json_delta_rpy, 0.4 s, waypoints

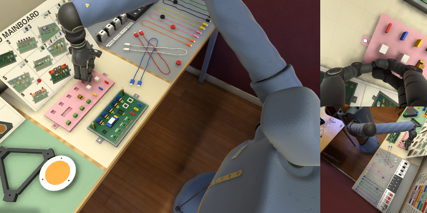R 868 -47 756, -1 3 -100, -38 92 3, 3, tips 0 -15 159, 15 14 160, -15 7 158. Base. Camera 233 352 1618, 27 -44 -85, -83 -56 3

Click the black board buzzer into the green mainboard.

{"arm": {"position": {"x": -21.9, "y": 16.1, "z": 67.8}, "rotation": {"roll": -0.4, "pitch": 0.0, "yaw": -0.5}, "grip": 0.00, "thumb": {"thumb_x": 0.0, "thumb_y": 3.2, "thumb_z": -2.0}, "index": {"index_x": 0.0, "index_y": -4.8, "index_z": -2.0}, "middle": {"middle_x": 0.0, "middle_y": 0.0, "middle_z": 0.3}}}
